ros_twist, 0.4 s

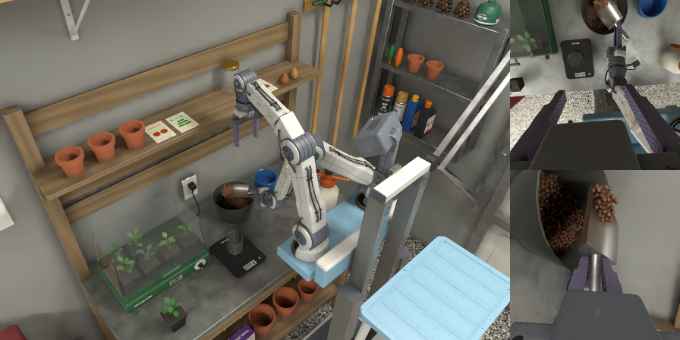R 733 81 152, 85 -13 -51, 46 -27 85, 17. L 635 185 567, 0 0 -100, 0 -100 0, 80. Camera -365 992 1521, 58 -49 -65, -65 -76 0

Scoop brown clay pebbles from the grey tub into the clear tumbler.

right_twist: {linear: {x: 0.023, y: -0.033, z: -0.003}, angular: {x: 0.23, y: -0.54, z: 0.38}}
right_gripper: {position: 0.000}
left_twist: {linear: {x: 0.000, y: 0.000, z: 0.000}, angular: {x: 0.00, y: 0.00, z: 0.00}}
left_gripper: {position: 0.080}
